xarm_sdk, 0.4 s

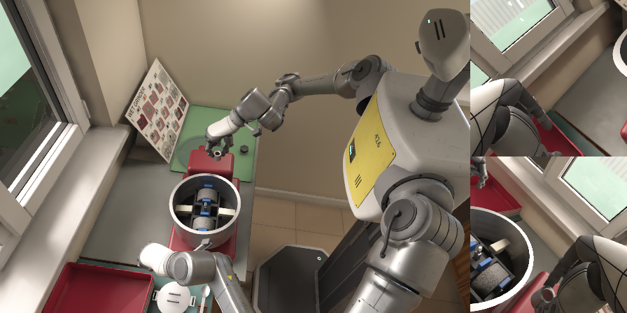R 511 -142 298, 0 0 -100, 96 29 0, 10, tips 16 33 134, 16 69 135, 7 49 68, -11 46 60. L 631 225 201, 16 -6 -99, -93 34 -17, 19, tips 15 -26 134, 16 -76 135, 7 -46 80, -11 -44 71. Base. Camera 433 550 1101, 2 -65 -76, -99 -12 8
right.set_servo_cartesian([511.1, -142.4, 298.3, -179.9, -0.2, 106.7])
right.set_gripper_position(78)
right.move_thumb(15.7, 32.9, 134.1)
right.move_index(16.3, 68.6, 135.3)
right.move_middle(7.2, 48.7, 67.9)
right.move_ring(-11.3, 46.4, 60.1)
left.set_servo_cartesian([631.3, 224.9, 201.3, -170.1, -0.1, -110.0])
left.set_gripper_position(158)
left.move_thumb(14.5, -25.8, 133.9)
left.move_index(16.5, -76.2, 135.5)
left.move_middle(7.2, -46.4, 79.5)
left.move_ring(-10.8, -43.5, 71.2)
base.move(0.0, 0.0, 0.0)

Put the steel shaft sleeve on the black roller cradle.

right.set_servo_cartesian([523.9, -27.3, 291.7, -180.1, -0.2, 108.5])
right.set_gripper_position(0)
right.move_thumb(17.6, 49.6, 128.5)
right.move_index(19.1, 51.4, 129.9)
right.move_ring(-11.3, 46.2, 59.8)
left.set_servo_cartesian([631.1, 225.6, 201.3, -170.1, -0.1, -110.0])
left.set_gripper_position(160)
left.move_thumb(14.6, -24.9, 134.6)
left.move_index(16.4, -76.5, 135.5)
left.move_middle(7.1, -46.5, 79.7)
left.move_ring(-10.8, -43.9, 71.5)
base.move(0.1, 0.1, 0.0)
